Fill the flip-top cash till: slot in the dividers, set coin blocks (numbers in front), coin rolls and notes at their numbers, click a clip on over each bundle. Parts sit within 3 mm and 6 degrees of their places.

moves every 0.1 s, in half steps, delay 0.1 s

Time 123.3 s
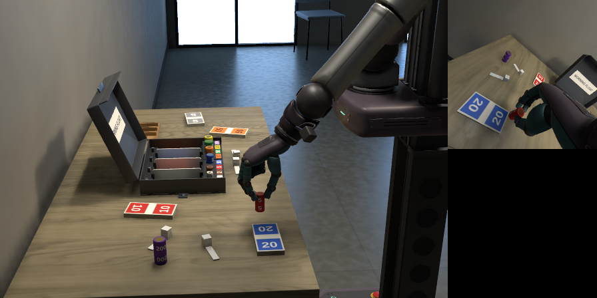C523 R520655544499600500400499496013t515531624i524560625m506559625r490542556l478541551e606539562

R463492674
R461494674502502502500
R459494674
R457494673e391470562
R452492669e382474573
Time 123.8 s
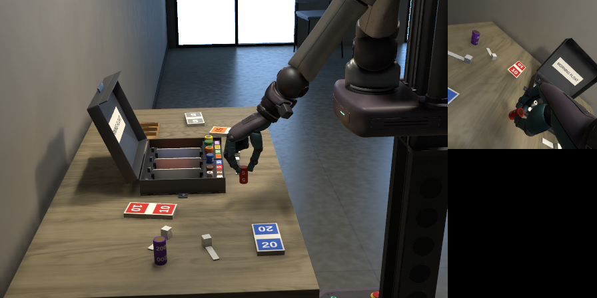C523 R511654579498600500400498496013t515531624i524560625m506559625r490542556l478541551e589529571

R446492666e380480585
R431494642e383488585
R414498601e396502573
R415506561e417514546
R435518530e438526518
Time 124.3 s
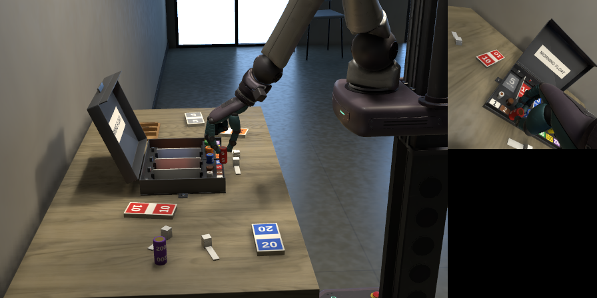C523 R497653607498600500400498496013t515531624i524560625m506559625r490542556l478541551e565525587

R463522513
hold
R494506501498500502500
hold
hold
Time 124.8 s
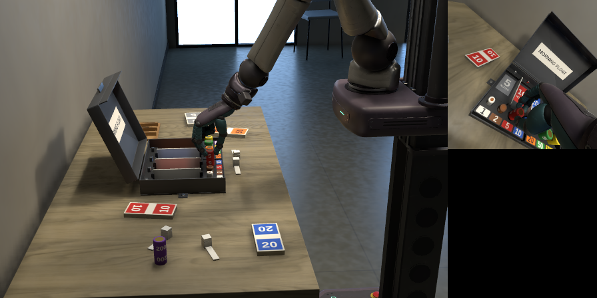C523 R491656609498600500400498496013t515531624i524560625m506559625r490542556l478541551e557529589

hold
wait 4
R502500504502500500500
R500504504
R500508502502500502500
R500512502
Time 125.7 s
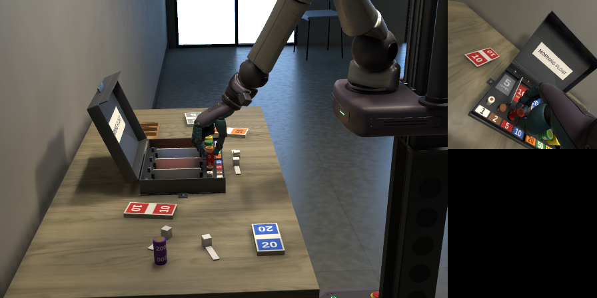C523 R491657609498600501400498497013t515531624i524560625m506559625r490542556l478541551e556530588

R502512502
R502512502
R502508502
hold
hold
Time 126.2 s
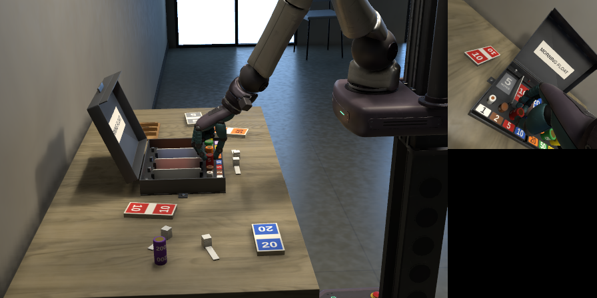C523 R491659609497600501400497496013t515531624i524560625m506559625r490542556l478541551e555533585

hold
R502510502
R502520502
R502526502
R500522502
R500516502
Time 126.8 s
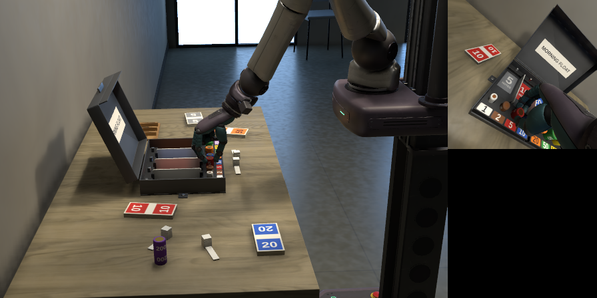C523 R491662609497600501400497496013t515531624i524560625m506559625r490542556l478541551e553536583

hold
R502502502
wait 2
R502498502t501507498i499496499m500497499
R502496502t500499500i500499500m500499500
Rt500498500i500502500m500502500
Rt500496500i500504500m500504500
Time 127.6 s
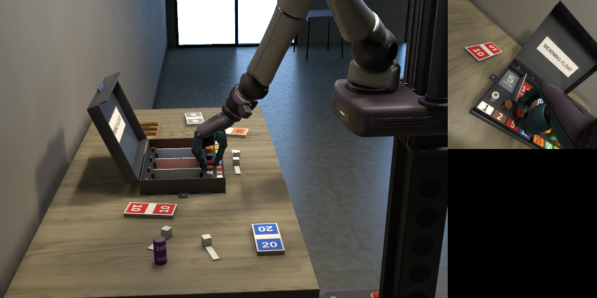C523 R490664609497600501400497497015t515530624i524560626m506560625r490542556l478541551e552538582

Rt500495500i500508500m500508500r500499502l500499502
Rr501497503l501497503
Rt500499500i500503500m500504500r500499506l501499505
Rr500500504
R500482500t500495501i500506500m500507500r500500503l500500502
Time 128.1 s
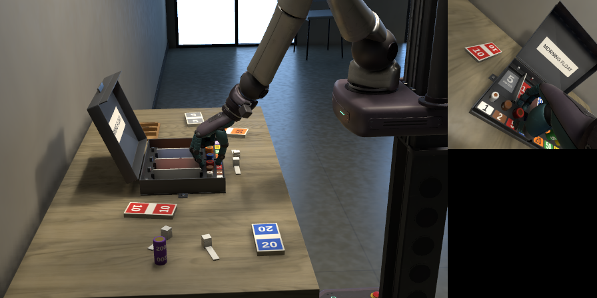C523 R491664609497600501400497497028t515525624i524568626m506568625r490540560l479539554e552537582

R499454494r500500502l500500502
R494436465t500495500r500500502
R483436413500500498500r500500502l500500502
R471452366r500500502
R464472335r500500502l500500502
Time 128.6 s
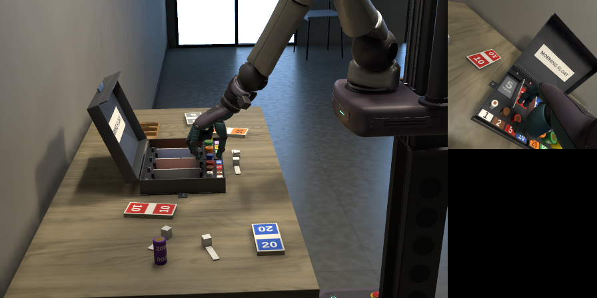C523 R489656604497600501400497497039t515520625i524574626m506574626r490540564l478539558e558530586

R462488323l501500501
R464496319
R463498317498498498500
R463498317e500544452
R463498317e490550455
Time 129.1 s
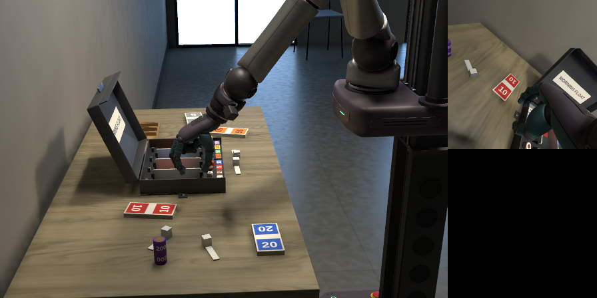C523 R481653569499600502400499496039t515520624i524574626m506574626r490540566l479539559e565533577

R463496317
R461496317
R461496317498500500500
R464500325
R468504339
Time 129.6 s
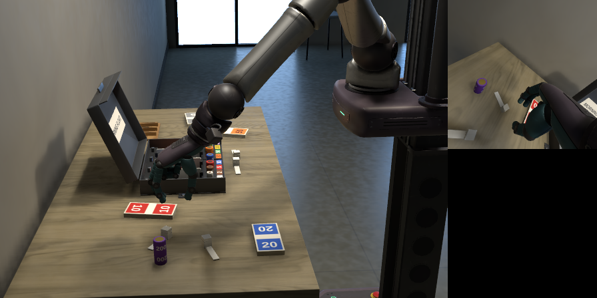C523 R473653532499600501400500496039t515520624i524574626m506574626r490540566l479539559e562545567

R474512370
R483520409
R490520449498500500500
hold
hold
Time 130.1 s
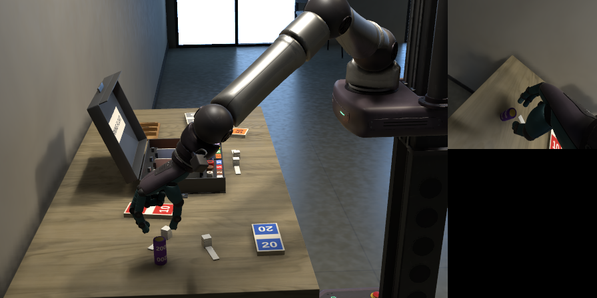C523 R468656507500600501400500496039t515520624i524574626m506574626r490540566l479539559e556562560

R500500500
hold
hold
hold
hold
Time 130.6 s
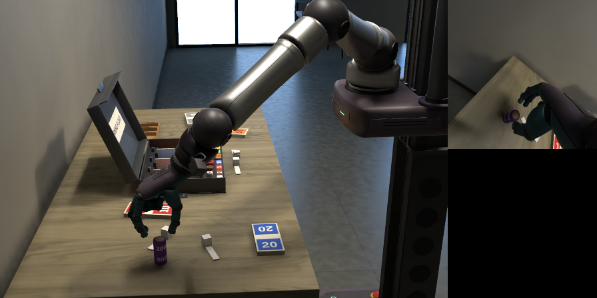C523 R467657506500600500400500496039t515520624i524574626m506574626r490540566l479539559e556563560

R504514503
R506530503500498500500t500506500i500492500m500494500
R506540503t500512500i500486500m500488500
R504538501m500488500
R502526502t500504500m500494499
Ri499496499m500499499
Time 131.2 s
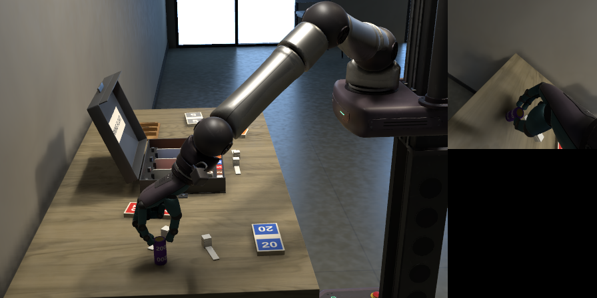C523 R468662506500600500400500495021t515528625i524563626m506565626r490540566l479539559e555566559

Rt501507498i499495498m500497498r500500499l500500499
Rt501513496i498493497m500495498r500500497l500500497
Rt502515495m500495498
Rt502515496i499493498m500494499r500500497
Rr500500497l501501498
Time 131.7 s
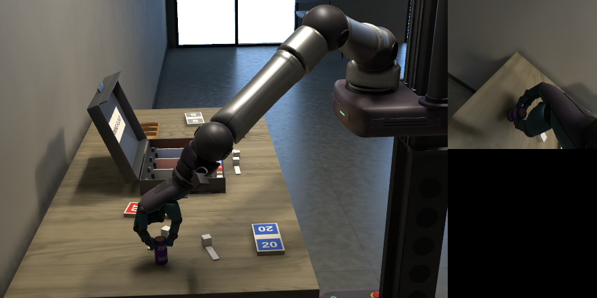C523 R468664506500600500400500495018t515529624i524561625m506563625r490540563l479539557e555567559

Rm500494498l501501498
Rr500500497l501501498
Ri498493498l500500498
R502484504r500501497l500500498
R502456504
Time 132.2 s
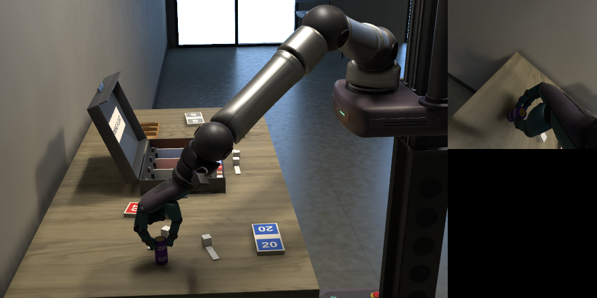C523 R468664506500600500400500495018t515529624i524560625m506563625r490540559l479540554e555567559

R503418512l500501498
R505378528
R509366559r499501499
R514380599
R521416634
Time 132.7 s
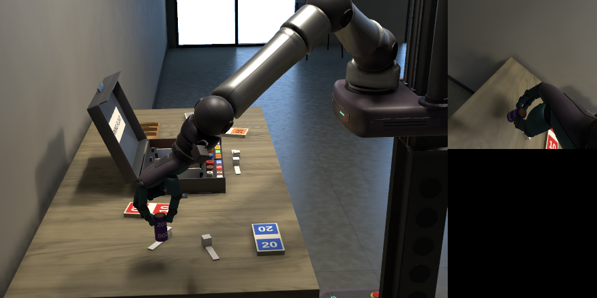C523 R468649509500600500400500495018t515529624i524561626m506563625r490541557l478541552e558555563

R524452658r500501499l500501499
R527478670500500500500
R528492676
R528496676
R528498676
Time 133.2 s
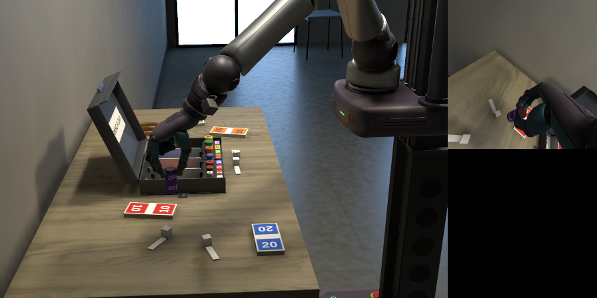C523 R473638543499600500400499495018t515529624i524561626m506563625r490542556l478542551e564531579

R528498676
R528498678500500500500
R528498678
R528498676
R528498676
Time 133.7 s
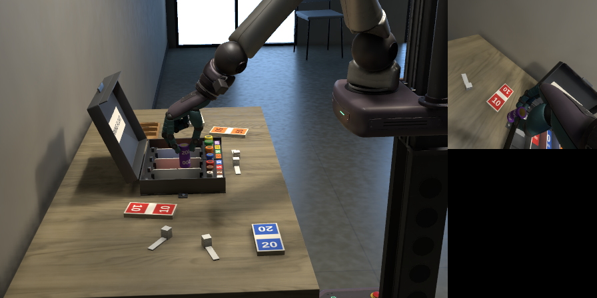C523 R477638575499600500400499495018t515529624i524561626m506563625r490542556l478542551e565523592

R528496676
R527496674
R527496672500500502500
R525496670e499484623
R525496672e506488618
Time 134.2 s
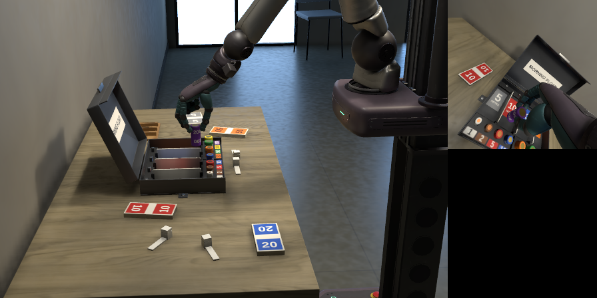C523 R482639610499600500400499495018t515529624i524561626m506563625r490542556l478542551e562516616

R527504674e503496608
R527516674e494506599
R527538656e471520578
R521564622e442536551
R516578583e427546527
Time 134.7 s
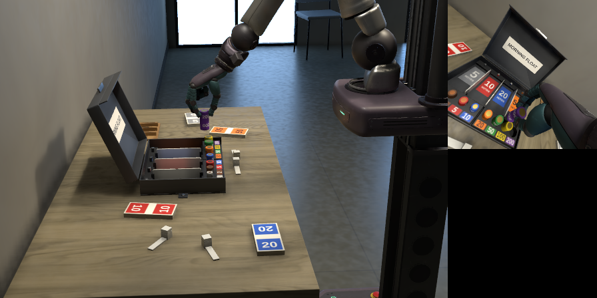C523 R487641643498600500400498495018t515529624i524561626m506563625r490542556l478542551e561516637

R510574545e429546509
R505554522e448536500
hold
R502510504
hold
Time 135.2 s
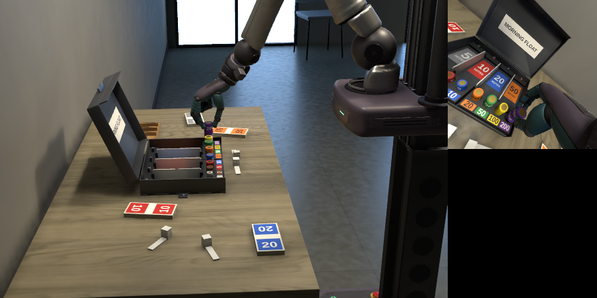C523 R488654654499600500400499495018t515529624i524561626m506563625r490542556l478542551e550523640

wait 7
R502498500
R502498498
hold
hold
hold
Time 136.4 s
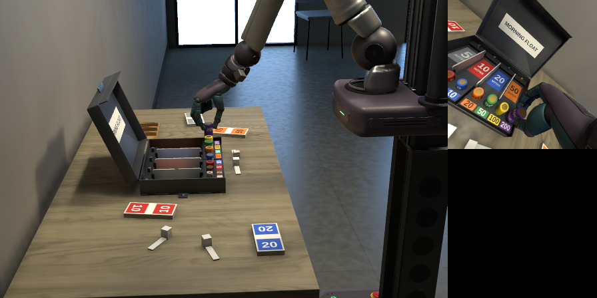C523 R488654654499600500400499495018t515529624i524561626m506563625r490542556l478542551e549523640

R502500498498500502500
R501502496499500504500
R501506496
R501510496
R502514498
R504514500
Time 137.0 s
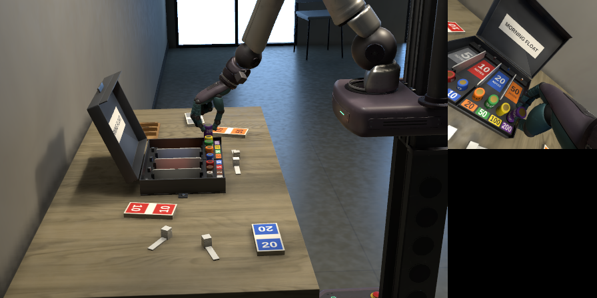C523 R488656653497600499400497495018t515529624i524561626m506563625r490542556l478542551e548524639

R502508500
hold
R502500500
hold
Rt501515496i499493498m500495499r500501500
hold
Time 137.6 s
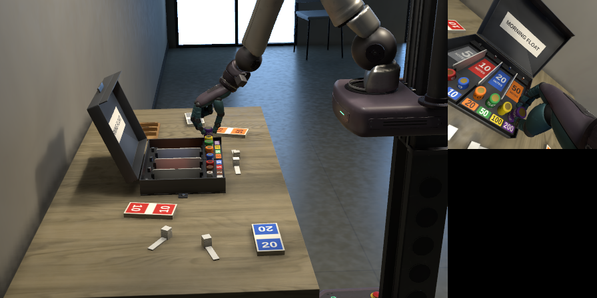C523 R488657653497600499400497495018t515529624i524561626m506563625r490542556l478542551e546526639

R502504502
R502514502
R502522500t502513496m499493497
R502524500
R502518500
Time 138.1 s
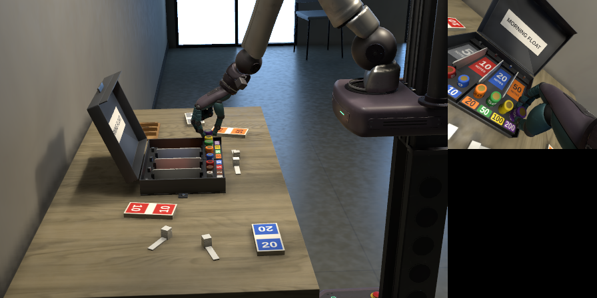C523 R488660653497600499400497495018t514530624i525561626m506564626r490543556l478542551e544527639

R502510500
hold
hold
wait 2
Rt501510497i499494498m500496498
Rt500504499i500498499m500498499
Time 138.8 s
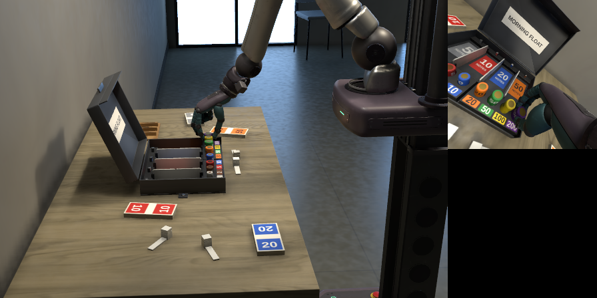C523 R488662653497600499400497495018t515530624i525561626m506564625r490543556l478542551e542529638

R502498500t500499500i500501500m500501500
Rt500497500i500504500m500503500
Rt500495500i500505500m500505500
Rt500494500i499509500m500506500r500498503l500498503
Rt501497500i499506500m500503500r500497504l500499503
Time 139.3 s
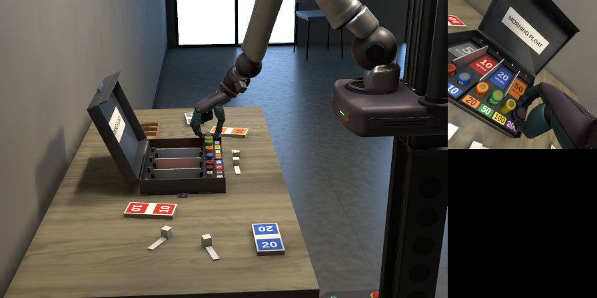C523 R488662653497600499400497495027t514525624i525566626m506568625r490543556l478542551e542529638

Rt501500500i499503500r500498506l501498506
R502484504500502500500t500491500i500510500m501510500l501499503
R505460507500508500500t500480500i500520500m501520500l500500502
R515446522500528500500r500500502l500500502
R531454542500558500500r500500502
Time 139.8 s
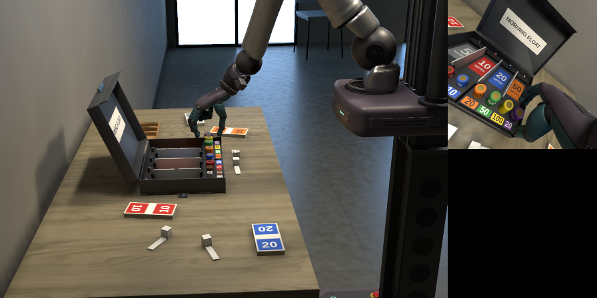C523 R489657654497600500400497500065t515507624i524587626m507587626r490540563l478540557e546525638

R546472563500584498500r500500502
R554488576500602498500r500500502l500500501
R555496584500610498500r500500502l500500501
R557500586500614498500
R557502586500614498500
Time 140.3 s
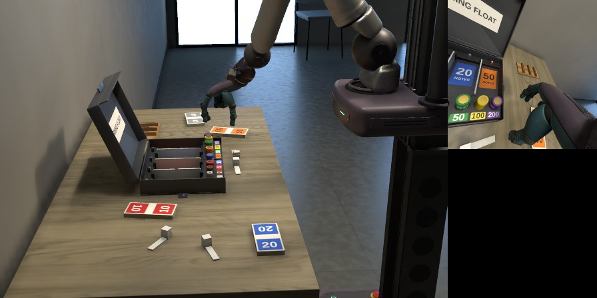C523 R497654667498600500416498555072t515503624i524590626m507590625r490540566l478540559e547524626

R557506586500614500500l501499501
R557510586500614500500
R555516586500614500500
R552526580500608500500e429610434
R545544573500596498500e425614465
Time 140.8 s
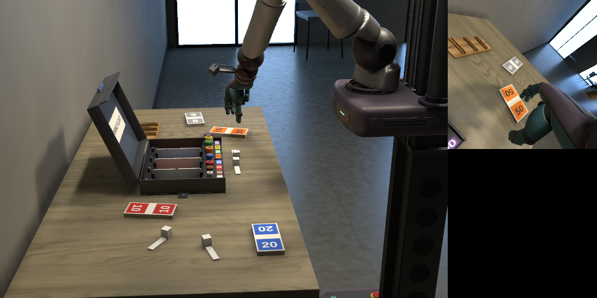C523 R509656684499600499480500598072t515503624i524590626m507590625r490540566l479539560e539536605

R535554556502574498500e432602490
R525558537502546498500e448580500
R515544520502524500500
R507528509
R504512503
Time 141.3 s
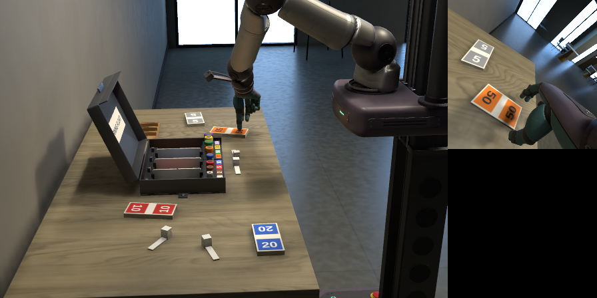C523 R514666693500600500521500598072t515503624i524590626m507590625r490540566l479539560e527554602

hold
hold
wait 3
R502512500
R502526500498500500500
R502534500
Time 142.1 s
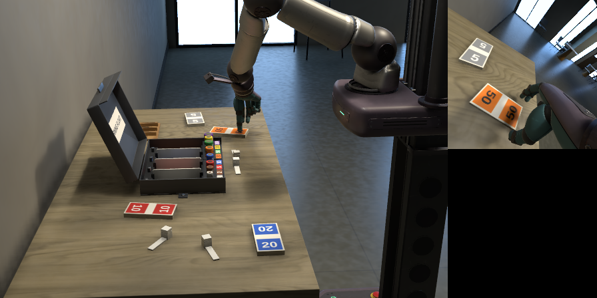C523 R514668693500600500522500598072t515503624i524590626m507590625r490540566l479539560e525556602

R500532500t500507500i500496500m500494500
R500522500t500513500i500489500m500488500
R502514500
Rt500505500i500496500m500495500
Rt500503500
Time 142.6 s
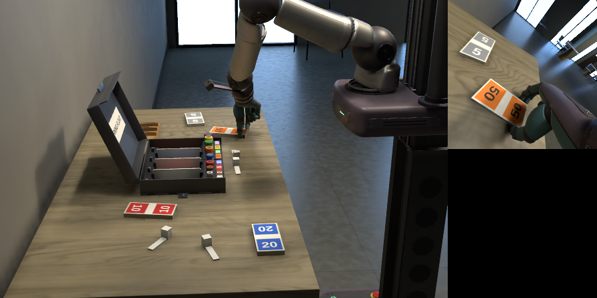C523 R514673693500600500522500598055t515512624i524582626m507581625r490540566l479539560e523560604

Rt501515498i499494499m499493498r500500498l500501498
Rt502526496i499488498m499488497r500500497l500500497
Rt502529494i499486498m499486496l501500497
Rt502530494i499485498m500484496r500500497l501500497
Rr500500497
Rl500500498
